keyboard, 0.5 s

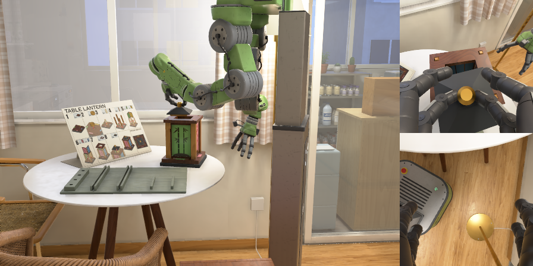R 201 527 2017, -34 94 -8, -23 0 97, 126, tips 18 -74 147, 18 74 147, -18 74 147, -18 -74 147. L -90 259 1911, 29 68 67, 92 -1 -39, 38, tips 19 27 147, 18 -27 146, -18 -16 147, -18 17 148. Base. Camera 1295, 0 21 98, 100 0 0

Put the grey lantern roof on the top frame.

L> d15 f9 w48 e4
